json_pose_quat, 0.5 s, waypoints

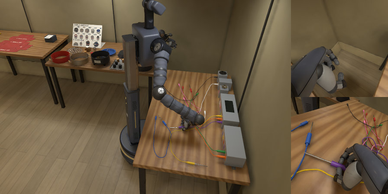R 111 -548 847, -33 11 -94, 31 95 0, 2, tips 18 34 106, 19 57 108, 7 44 66, -10 40 59, -21 40 53. L 441 350 1024, 14 -31 -94, -91 -42 0, 12, tips 17 -27 107, 17 -66 108, 6 -44 74, -10 -40 66, -21 -39 60. Base. Camera -518 -1590 2032, 25 76 -60, 95 -32 -1
{"right": {"position": [0.111, -0.548, 0.847], "rotation": [0.173, -0.156, -0.972, -0.027], "gripper": 0.002, "thumb": [0.018, 0.034, 0.106], "index": [0.019, 0.057, 0.108], "middle": [0.007, 0.044, 0.066], "ring": [-0.010, 0.040, 0.059], "little": [-0.021, 0.040, 0.053]}, "left": {"position": [0.441, 0.350, 1.024], "rotation": [0.095, 0.831, -0.528, 0.145], "gripper": 0.012, "thumb": [0.017, -0.027, 0.107], "index": [0.017, -0.066, 0.108], "middle": [0.006, -0.044, 0.074], "ring": [-0.010, -0.040, 0.066], "little": [-0.021, -0.039, 0.060]}, "base": [0.000, 0.000, 0.000]}

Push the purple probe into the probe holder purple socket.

{"right": {"position": [0.112, -0.549, 0.863], "rotation": [0.173, -0.201, -0.964, -0.028], "gripper": 0.000, "thumb": [0.019, 0.039, 0.104], "index": [0.020, 0.050, 0.104], "middle": [0.007, 0.045, 0.064], "ring": [-0.010, 0.042, 0.057], "little": [-0.021, 0.041, 0.052]}, "left": {"middle": [0.007, -0.044, 0.074]}}
